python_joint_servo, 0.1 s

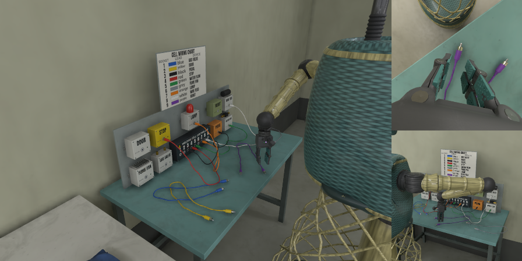R joints 85 56 59 135 -116 -65 -46, 441 -190 64, -4 5 -100, 76 65 0, 32. Torso joints 753. Base. Camera -26 971 775, 58 -71 -40, -79 -61 -3
arm.servo_j([1.480, 0.972, 1.023, 2.351, -2.022, -1.142, -0.806])
arm.gripper.move(0.032)
torso.move(0.753)
base.move(0.000, 0.000, 0.000)

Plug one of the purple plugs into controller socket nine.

arm.servo_j([1.454, 0.971, 1.031, 2.339, -2.038, -1.139, -0.810])
torso.move(0.755)
